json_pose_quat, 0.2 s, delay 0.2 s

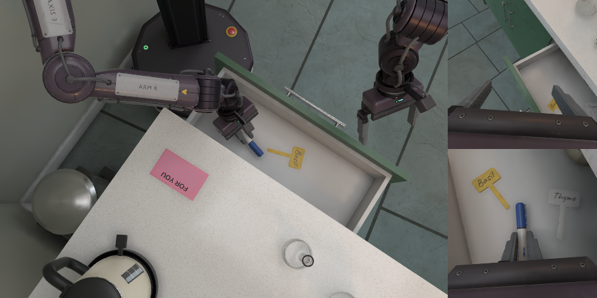R 470 109 790, 43 25 -86, 50 -87 0, 15. L 551 401 1026, 56 10 -82, 18 -98 0, 110. Camera 651 7 1913, -14 3 -99, 19 98 0
{"right": {"position": [0.470, 0.109, 0.790], "rotation": [0.069, -0.933, -0.250, -0.251], "gripper": 0.015}, "left": {"position": [0.551, 0.401, 1.026], "rotation": [0.027, -0.950, -0.087, -0.298], "gripper": 0.110}}

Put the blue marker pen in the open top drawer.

{"right": {"position": [0.470, 0.108, 0.790], "rotation": [0.070, -0.932, -0.250, -0.251], "gripper": 0.042}}
